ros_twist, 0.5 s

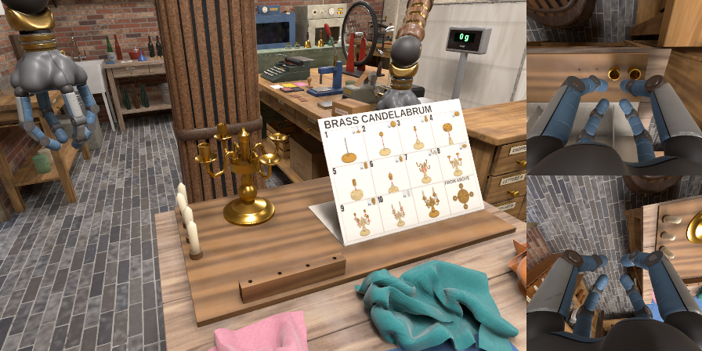R 487 -434 285, 0 0 -100, 81 58 0, 40, tips 0 -30 179, 30 0 179, 0 30 179, -30 0 179. L 458 448 113, 0 0 -100, -70 71 0, 37, tips 0 28 179, 28 0 179, 0 -28 179, -28 0 179. Base. Camera 1278 -249 515, -86 27 -44, 32 95 -4

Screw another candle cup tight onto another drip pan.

right_twist: {linear: {x: 0.000, y: 0.000, z: 0.000}, angular: {x: 0.00, y: 0.00, z: 0.00}}
right_gripper: {position: 0.040}
right_thumb: {thumb_x: 0.000, thumb_y: 0.000, thumb_z: 0.000}
right_index: {index_x: 0.000, index_y: 0.000, index_z: 0.000}
right_middle: {middle_x: 0.000, middle_y: 0.000, middle_z: 0.000}
right_ring: {ring_x: 0.000, ring_y: 0.000, ring_z: 0.000}
left_twist: {linear: {x: -0.040, y: -0.002, z: -0.094}, angular: {x: 0.00, y: 0.00, z: 0.00}}
left_gripper: {position: 0.037}
left_thumb: {thumb_x: 0.000, thumb_y: 0.000, thumb_z: 0.000}
left_index: {index_x: 0.000, index_y: 0.000, index_z: 0.000}
left_middle: {middle_x: 0.000, middle_y: 0.000, middle_z: 0.000}
left_ring: {ring_x: 0.000, ring_y: 0.000, ring_z: 0.000}
cmd_vel: {linear: {x: 0.000, y: 0.000}, angular: {z: 0.000}}
